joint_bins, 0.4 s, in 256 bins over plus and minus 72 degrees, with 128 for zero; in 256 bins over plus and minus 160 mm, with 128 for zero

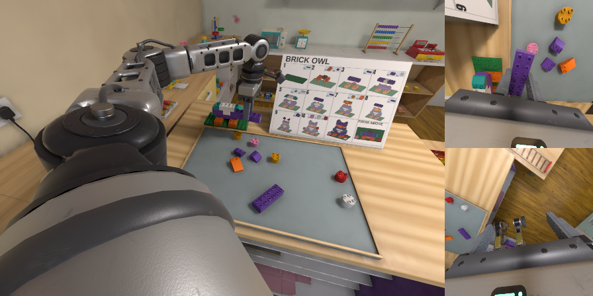R joints 132 32 -117 72 -57 98 -146, 496 -220 339, 0 0 -100, 0 -100 0, 110. L joints 79 76 -77 82 87 -92 -47, 429 494 118, 0 0 -100, -80 -60 0, 30. Torso joints 336. Base. Head 60 43. Camera 81 72 454, 36 63 -68, 87 -50 0

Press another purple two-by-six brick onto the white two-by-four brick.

128 128 128 128 128 128 128 255 137 120 124 80 125 126 100 0 129 128 128 128 128 128
